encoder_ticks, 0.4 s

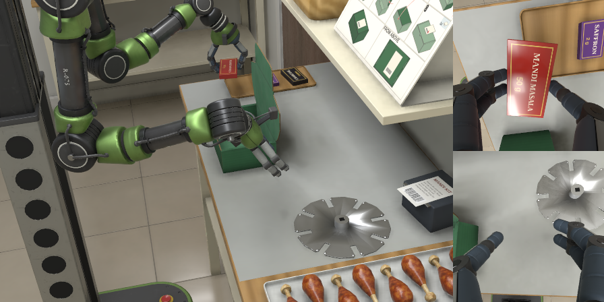R joints 18 -14 121 53 -92 67, 470 -220 142, 56 9 -83, 5 -100 -7, 70, tips 0 -44 145, 12 42 147, -12 43 146. L joints 29 -3 111 23 -74 138, 471 399 106, 4 10 -99, 98 -21 2, 52, tips 0 35 145, 12 -35 146, -12 -35 146. Torso joints 747. Base. Camera 183 -1478 996, 11 84 -54, 98 -18 -7
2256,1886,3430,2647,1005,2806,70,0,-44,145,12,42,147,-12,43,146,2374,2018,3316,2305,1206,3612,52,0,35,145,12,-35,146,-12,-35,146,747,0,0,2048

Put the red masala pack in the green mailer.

2256,1887,3429,2647,1006,2806,70,0,-44,145,12,42,147,-12,43,146,2282,1946,3434,2372,1120,3503,37,0,25,143,12,-25,145,-12,-25,145,747,0,0,2048
